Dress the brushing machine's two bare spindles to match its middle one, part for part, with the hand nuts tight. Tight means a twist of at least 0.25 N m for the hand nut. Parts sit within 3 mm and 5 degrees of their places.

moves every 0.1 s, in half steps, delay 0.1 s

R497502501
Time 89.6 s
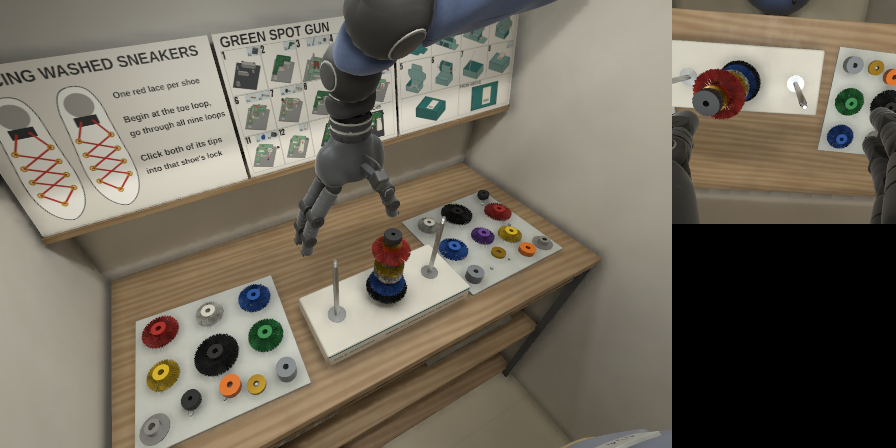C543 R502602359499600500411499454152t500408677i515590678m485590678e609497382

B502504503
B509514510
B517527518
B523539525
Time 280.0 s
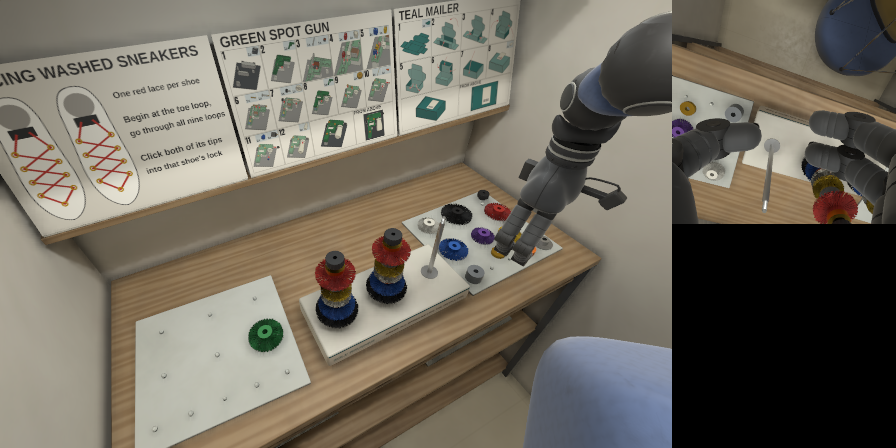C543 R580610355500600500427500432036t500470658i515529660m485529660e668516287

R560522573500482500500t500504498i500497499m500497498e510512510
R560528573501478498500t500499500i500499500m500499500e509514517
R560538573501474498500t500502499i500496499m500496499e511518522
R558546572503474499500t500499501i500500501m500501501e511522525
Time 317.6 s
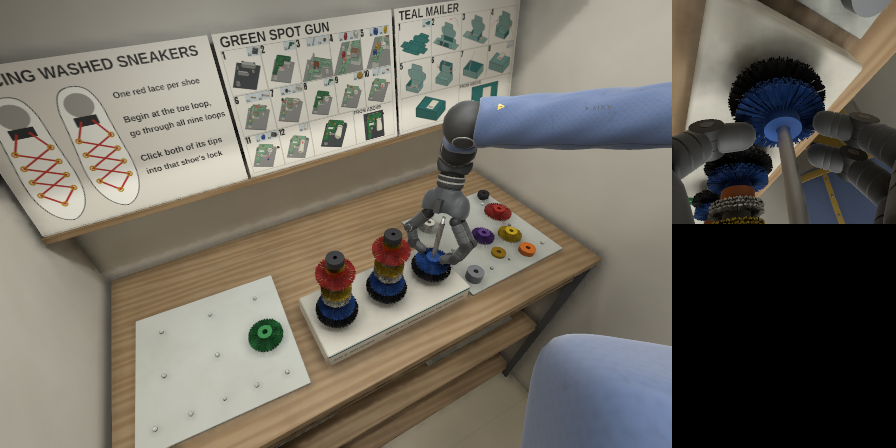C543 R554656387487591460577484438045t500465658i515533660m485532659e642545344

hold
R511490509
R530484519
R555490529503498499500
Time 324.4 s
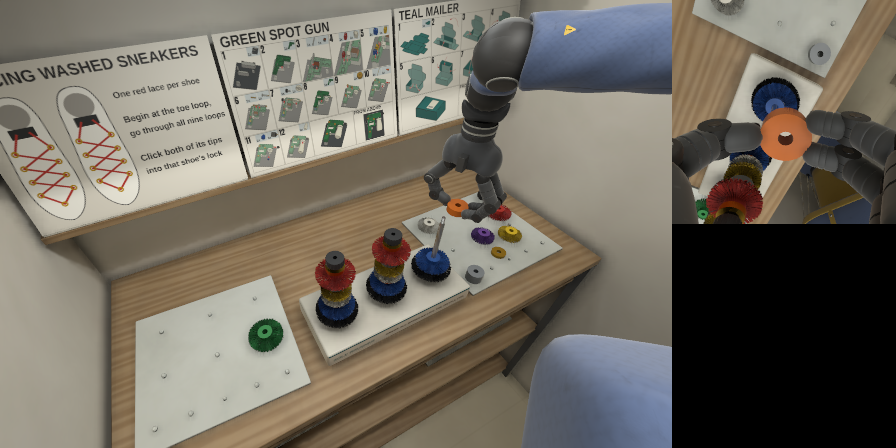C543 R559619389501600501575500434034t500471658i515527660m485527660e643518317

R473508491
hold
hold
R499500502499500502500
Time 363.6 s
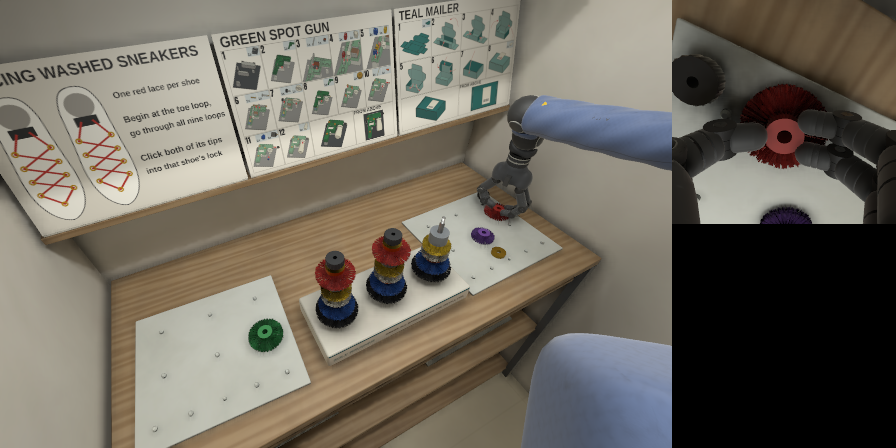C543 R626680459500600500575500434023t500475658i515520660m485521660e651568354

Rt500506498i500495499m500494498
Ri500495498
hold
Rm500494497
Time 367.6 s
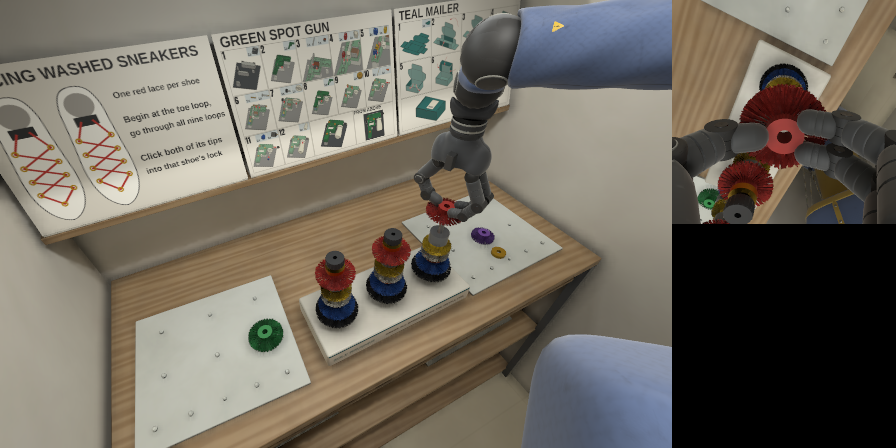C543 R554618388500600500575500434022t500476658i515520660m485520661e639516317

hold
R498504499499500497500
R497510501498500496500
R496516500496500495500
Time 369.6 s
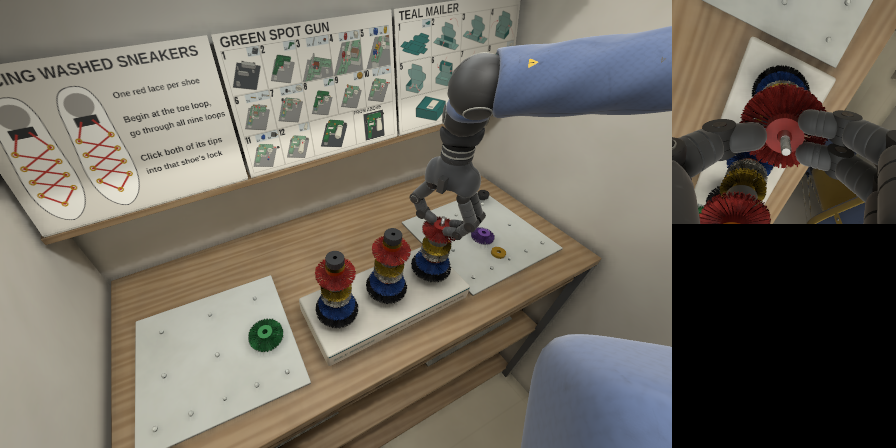C543 R554631388502600498575497434026t500474659i515521660m485522660e638521323

Rt500492501i500510500m500510500
Rt500494500i500509500
hold
R502498504
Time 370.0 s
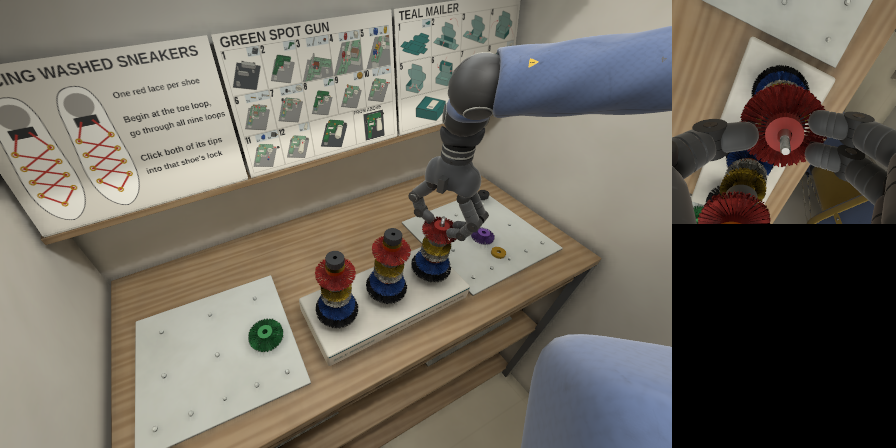C543 R554631388502600498575497434042t500466659i515531660m485531660e638521323

R514492515
R533490528
R556502539500496500500
R573520546500486500500
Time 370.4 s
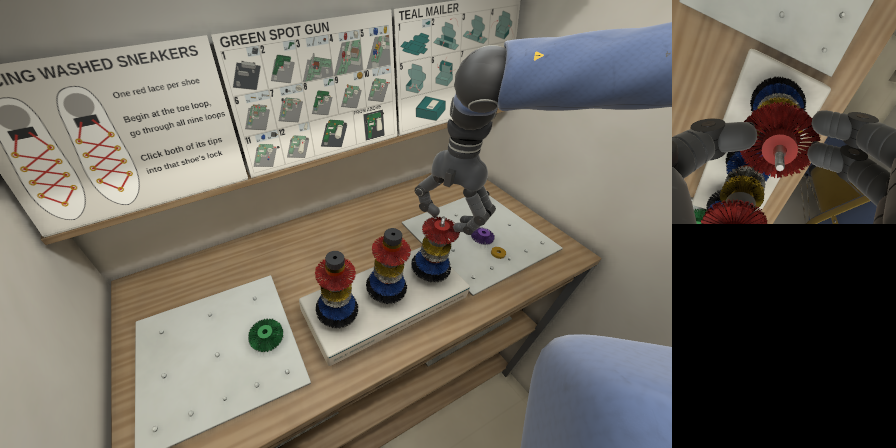C543 R560629392502600498575497434044t500466659i515532660m485532660e639521322

R581538544499466502500e536514493
R582548537501450503500
R582556530502442501500
R580562529502438501500e554538505
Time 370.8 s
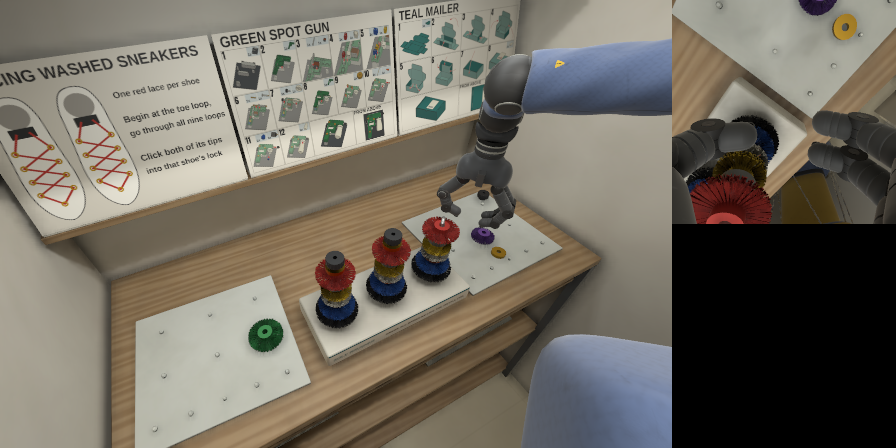C543 R577638402501600498591498458044t500466659i515532660m485532660e646524322

R578566525502436501500e563550510
R577572523502436501500e568562513
R572572520502436501500e563558510
R570574519502440501500e565566511
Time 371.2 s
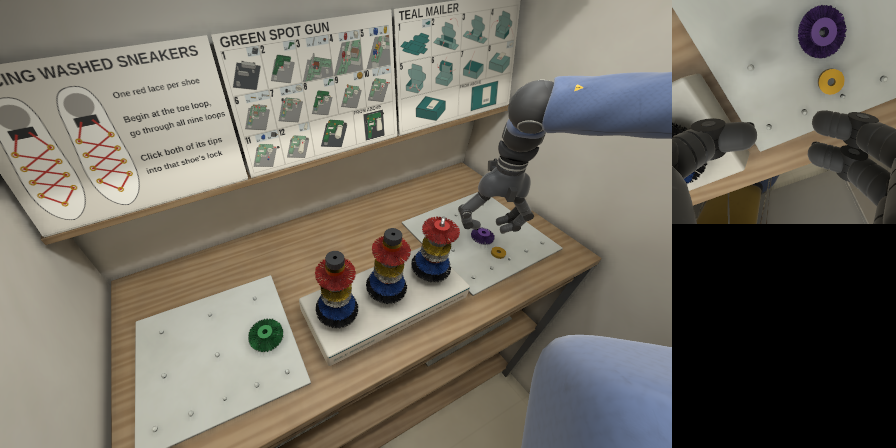C543 R595652408500600499600500505044t500466659i515532660m485532660e658534325

R565572519503450499500e559562510
R558568519503462499500
R544552516503480499500
R531534511
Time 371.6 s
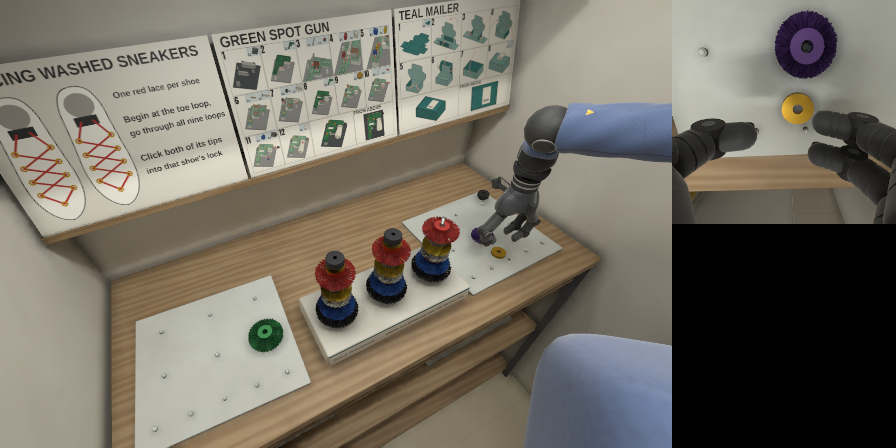C543 R608667412500600500592500538044t500466659i515532660m485532660e669546328

R516518504500500500500
hold
hold
hold
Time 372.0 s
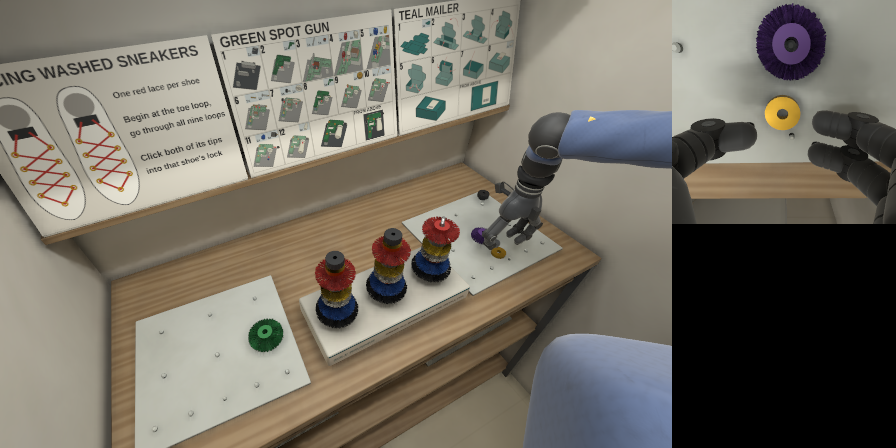C543 R612671413500600500592500539044t500466659i515532660m485532660e671549328

hold
hold
R498498499
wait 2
R494522499
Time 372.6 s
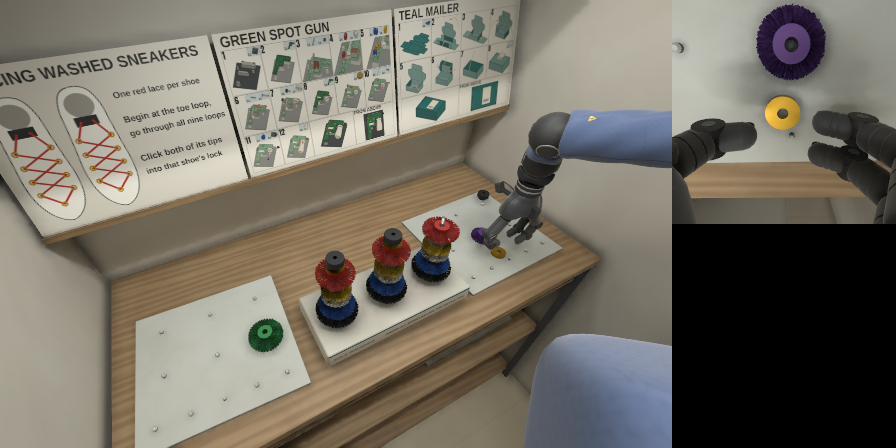C543 R612670413500600500592500539044t500466659i515532660m485532660e671549328

R491542500501498498500e514536515
R495550502e524552518
R498544499e523544513
R498532499
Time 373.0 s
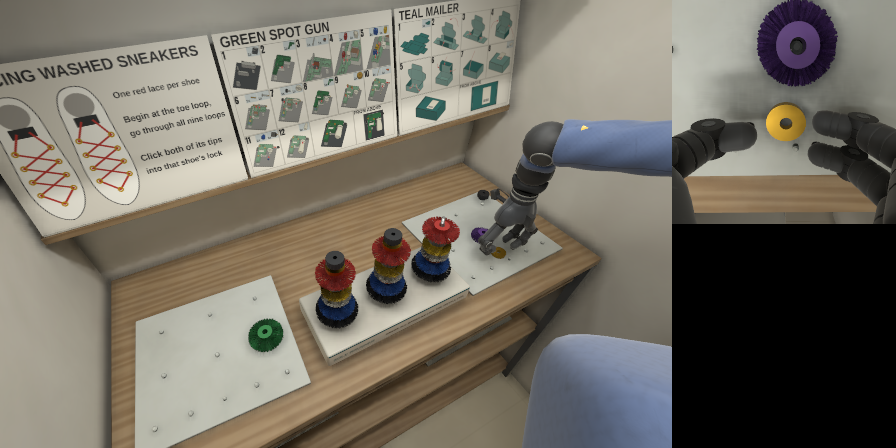C543 R611677414501600500592499540044t500466659i515532660m485532660e673555331

R498520499
R498510499
R498504499
hold
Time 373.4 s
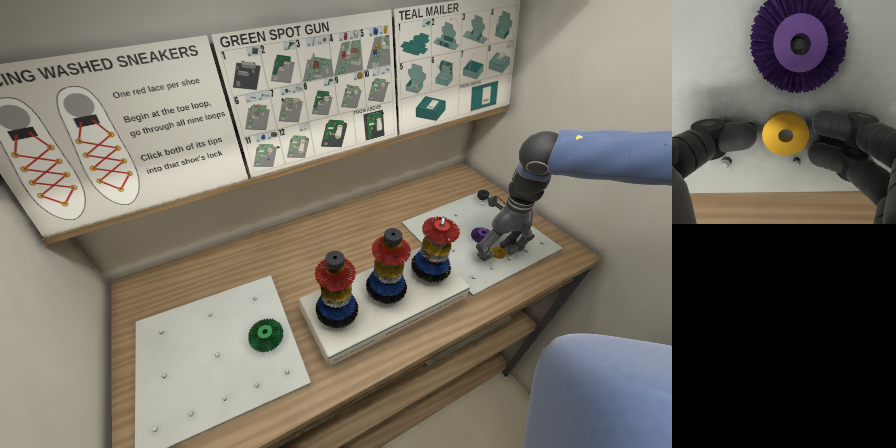C543 R611682414501600500592499540044t500466659i515532660m485532660e674559333

hold
Rt500503500i500495500m500495500
hold
Rt500506500i500495500m500495500
Rt500505500i500495500m500495500
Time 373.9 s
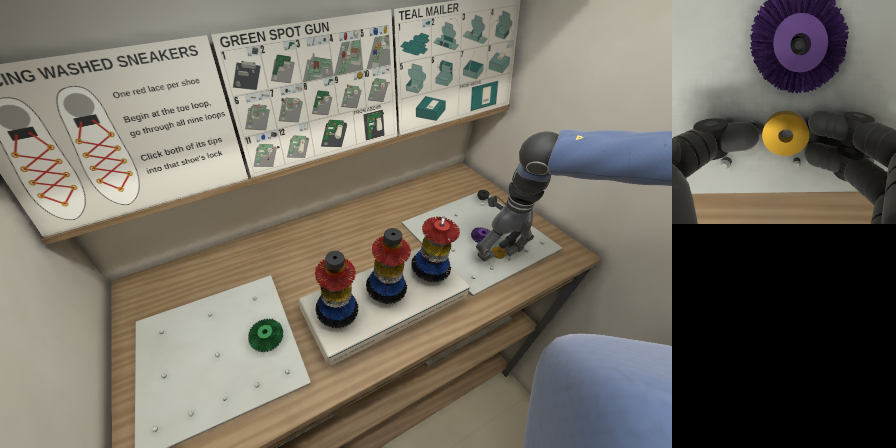C543 R611682414501600500592499540038t500468659i515529660m485529660e674559333

Ri500495500m500495500
Rt500503500i500495500m500495500
Rt500500499i500499499m500499499
Rt500504497i500497498m500496498
Rt500509495i500493496m500492496
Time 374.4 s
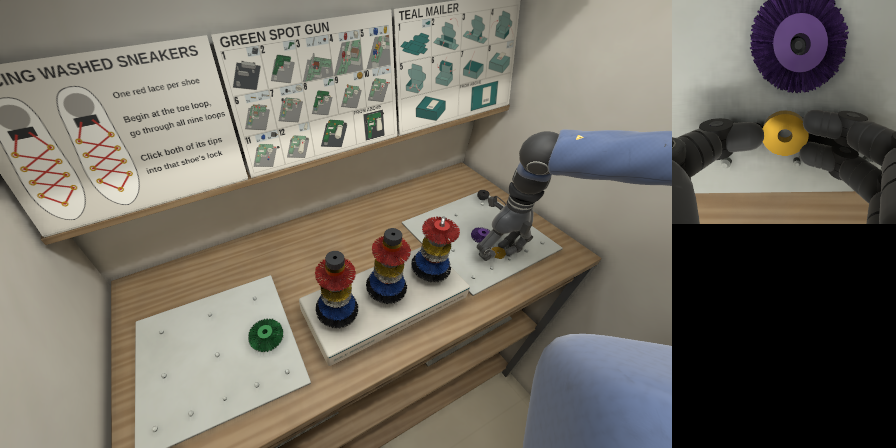C543 R611682414500600500592500540031t500472659i515525660m485525661e674559333

Rt500512495i500491496m500490496
Ri500491496
Rt500512495i500489496m500489496
Ri500488496
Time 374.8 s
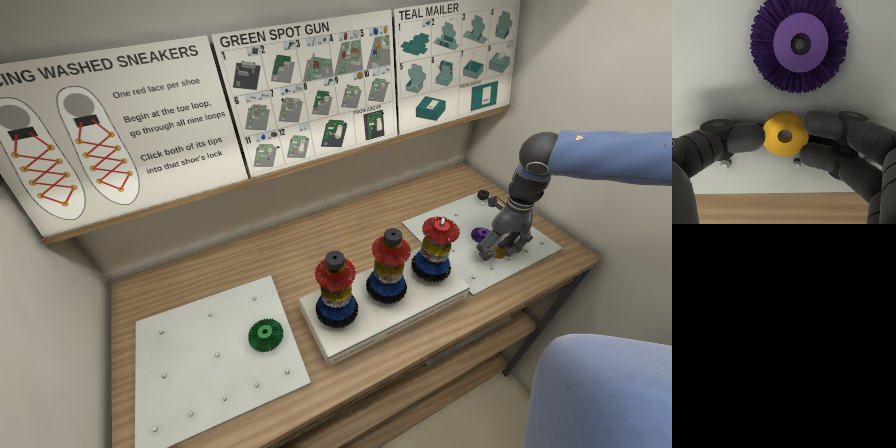C543 R611683414500600500592499540029t500473658i515525660m485524660e674559333

Rt500512495m500488495
hold
R498492499
R497476498
R490452497
R483430493500502500500
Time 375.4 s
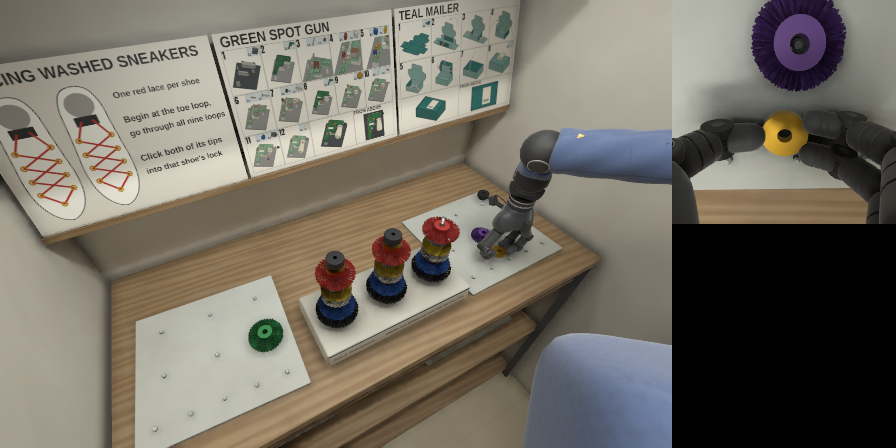C543 R611680413500600500592499539029t500473658i515524660m485524660e674558332

R472418489500512500500
R462412486500526500500e484458479
R455412482498536499500e480458482
R449412480498542499500e481460485
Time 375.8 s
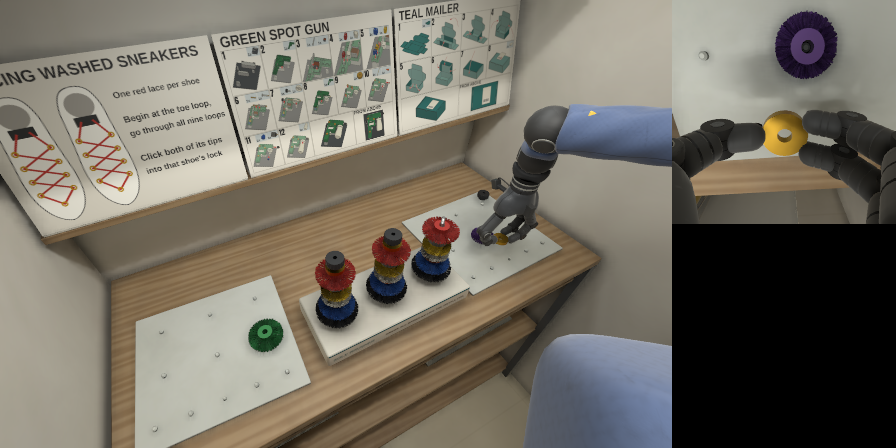C543 R605664411500600501595500530029t500473658i515524660m485524660e671550328

R444416477500546500500e470446481
R439420475500548500500e458436476
R435422473498548499500e459444479
R433428472498546499500e454440476
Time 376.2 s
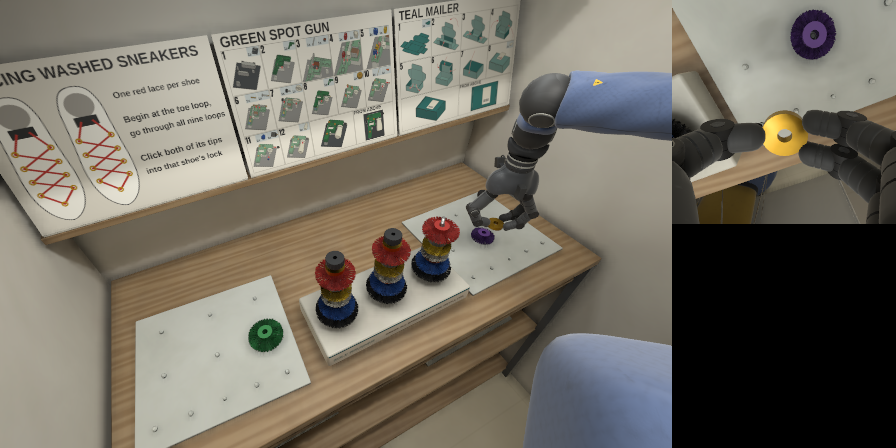C543 R594645406500600501600500497029t500473658i515524660m485524660e664538324

R431432472500546500500e455446477
R425432469500546500500e461456483
R424438468499546502500e453452478
R420446466499546502500e454454481
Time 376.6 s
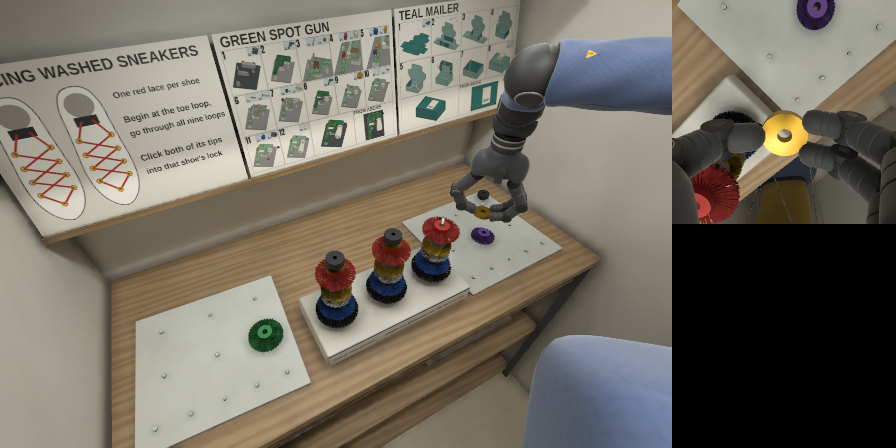C543 R579630399501600501593500463029t500473658i515524660m485524660e654527320

R417456464500540500500e460472494
R418468465500532500500e469486503
R429482471499520502500e474494509
R444496477e482498511
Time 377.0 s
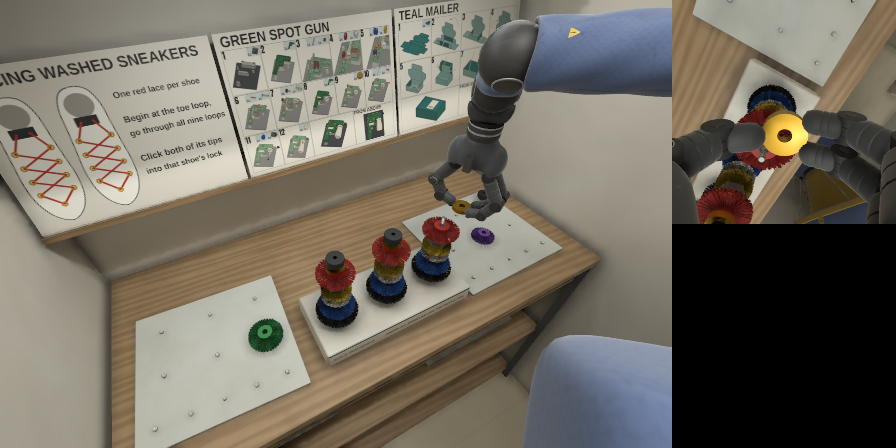C543 R562620391501600501577500437029t500473658i515524660m485524660e644519318

R465506485
R483506493
hold
hold
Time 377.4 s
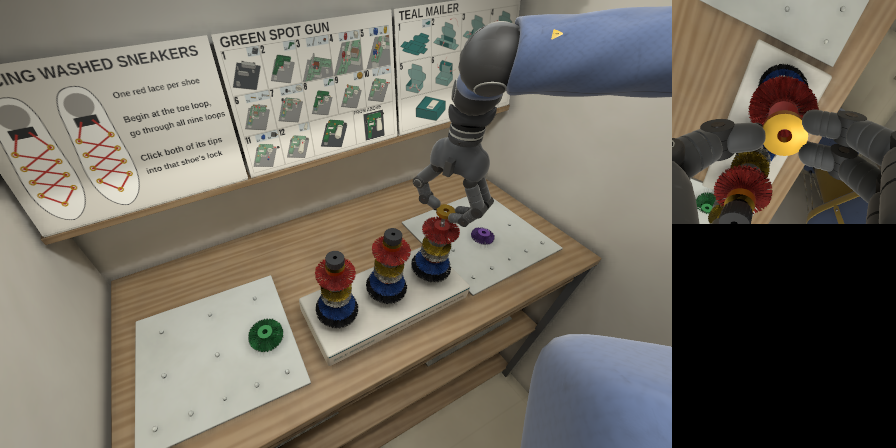C543 R554620388500600501575500434029t500473658i515524660m485524660e641519319

hold
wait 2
R499502502
hold
hold
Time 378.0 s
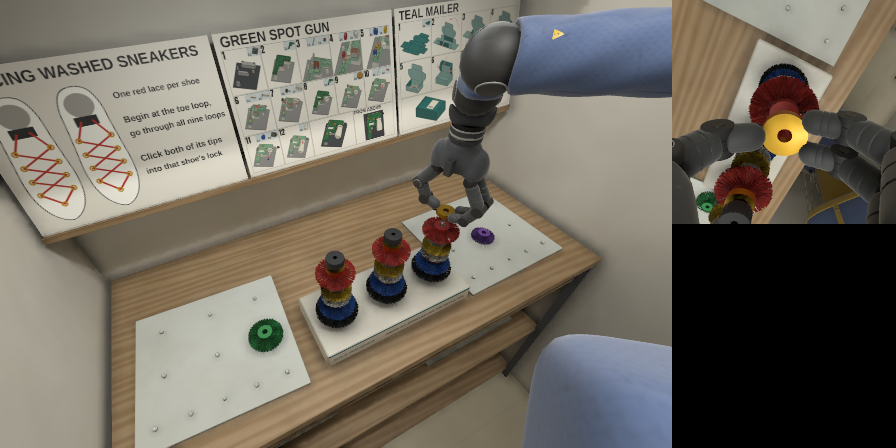C543 R554620388500600501575500434029t500473658i515524660m485524660e641519320

hold
R496506500499500497500
R496512500498500496500i500488494
R496518500
R497522501
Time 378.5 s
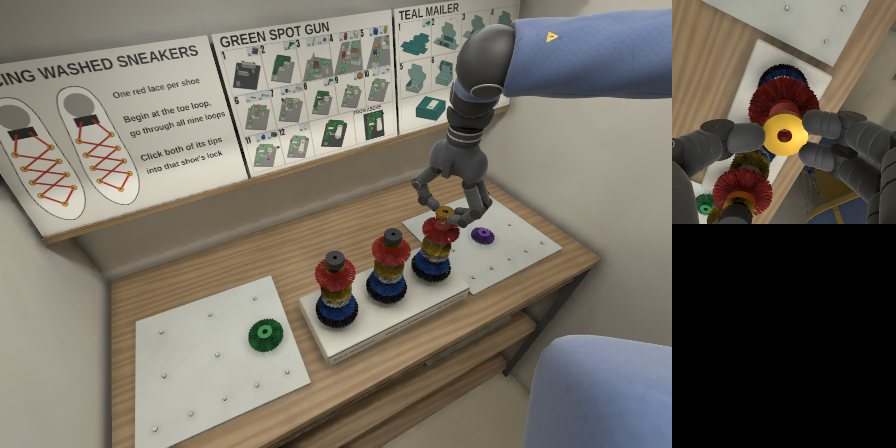C543 R554622388501600500575499434029t500473658i515524660m485524660e640519321

R498524499
R498524499
R498522499
R497518501
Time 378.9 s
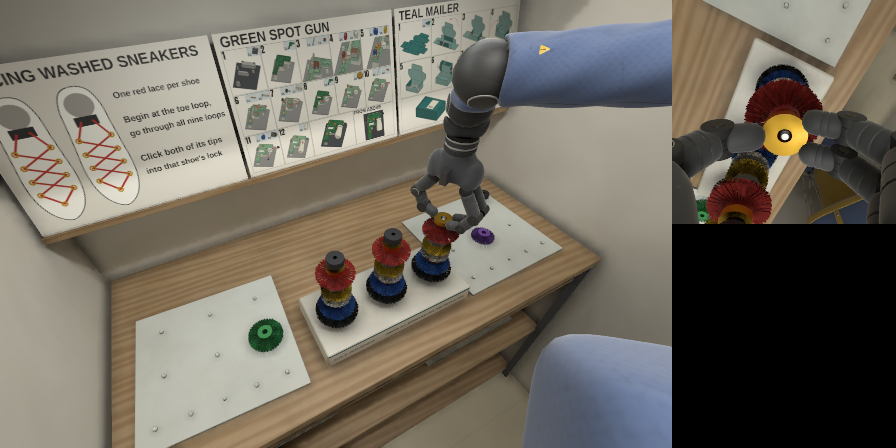C543 R554627388501600499575499434029t500473658i515524660m485524660e641522323

R497510501
R498504499
hold
hold
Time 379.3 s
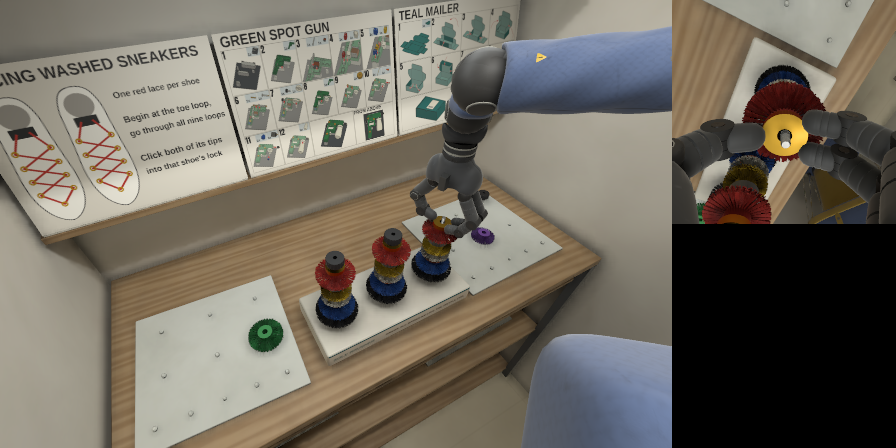C543 R554629388501600499575499434029t500473658i515524660m485524660e641523324

R497498501t500509497i500491495m500491496
Rt500503499i500497499m500497499
R497498501t500499500i500501500m500501500
Rt500498500i500502500m500502500
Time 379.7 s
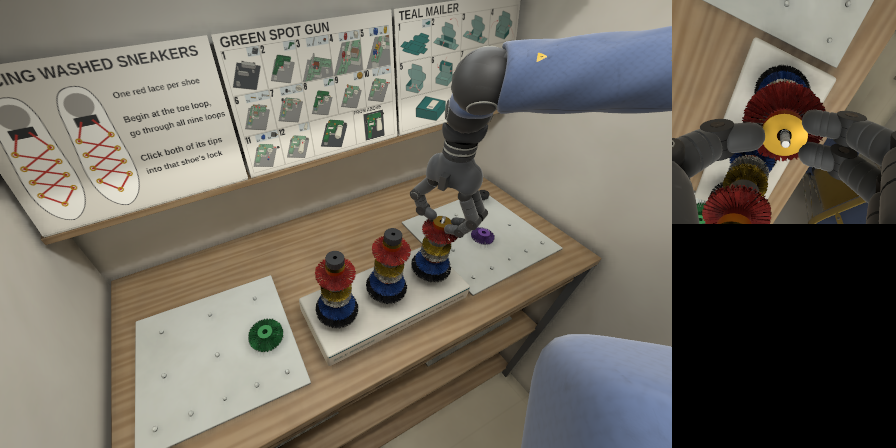C543 R554629388501600499575499434029t500472658i515524660m485524660e641523324

R498500499t500496500i500504500m500504500
Rt500495500i500505500m500505500
Rt500495500i500507500m500507500
hold
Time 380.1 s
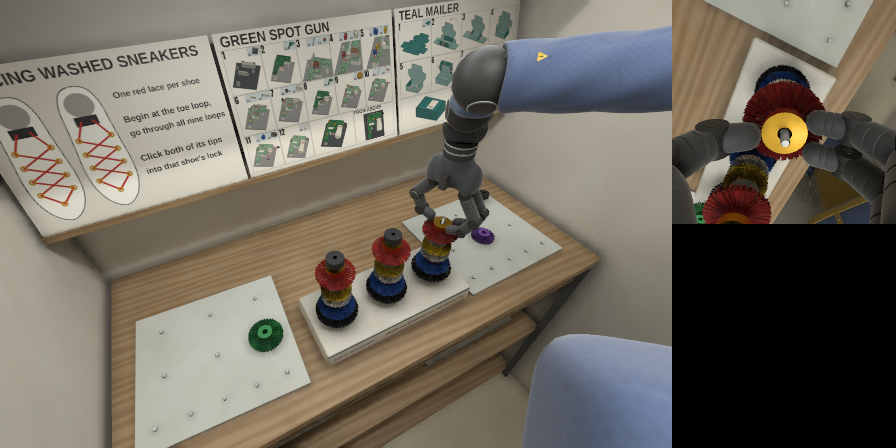C543 R554629388501600499575499434038t500468658i515528660m485528660e641523324

hold
R510494515t500499502i500500499m500500499
R523488532t500500501i500497499m500497499
R539498549t500501500i500499500m500499500e504500498
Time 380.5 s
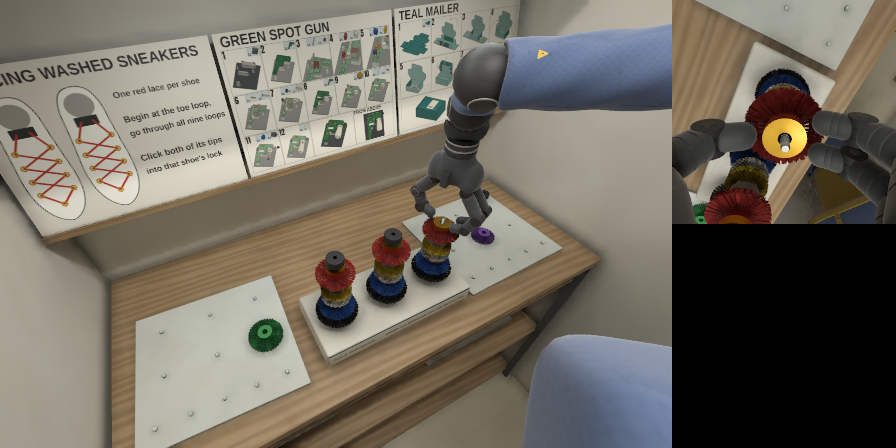C543 R556628390501600499575499434044t500465659i515532660m485532660e641523324

R550512565t500501499i500498500m500498500
R555526573501496498500t500506497i500496499m500496499
R558534576501492498500t500501499i500501500m500501500
R556538575503490499500
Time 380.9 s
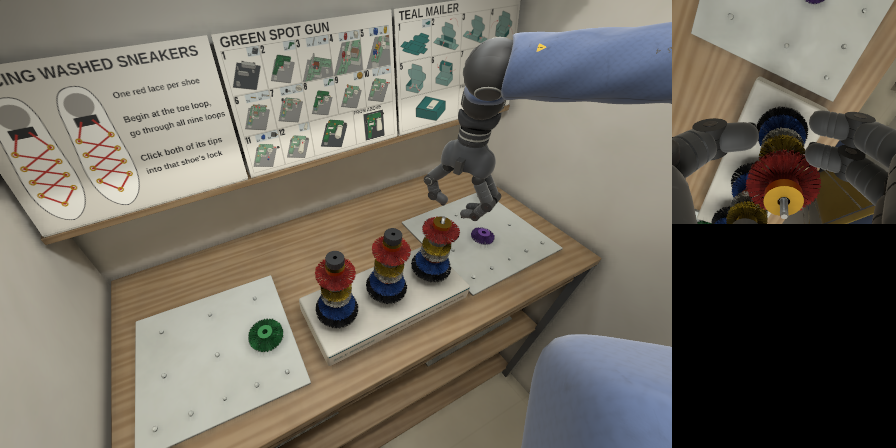C543 R567631405501600499577498436038t500469658i515529659m485529659e641525326

R556542575503488499500t500498501
R554544574503486499500e499526527
R552544575502486501500e494524527
R553546573503486499500e495528529
